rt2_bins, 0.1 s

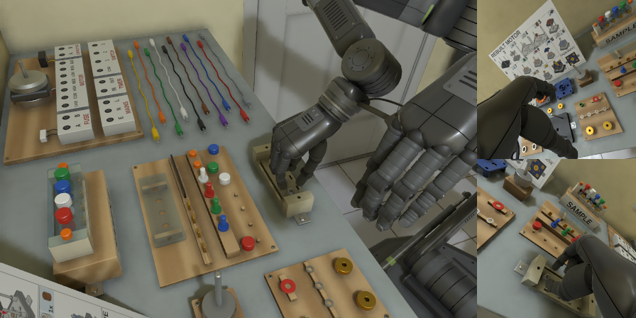R 503 -186 48, 6 -1 -100, 98 -18 6, 8, tips 15 30 125, 15 63 126, 7 43 74, -10 40 66, -22 39 60. L 531 12 240, 0 0 -100, -100 0 0, 96, tips 15 12 123, 21 -106 124, 4 -106 125, -13 -107 122, -28 -104 102. Camera 825 158 517, -39 -63 -67, -86 51 2

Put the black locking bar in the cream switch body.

0 135 122 131 128 128 127 250 128 128 128 128 127 128 128 128 128 128 128 128 128 128 128 128 128 128 128 128 128 0 128 128 128 128 128 128 128 128 128 128 128 128 128 128 128
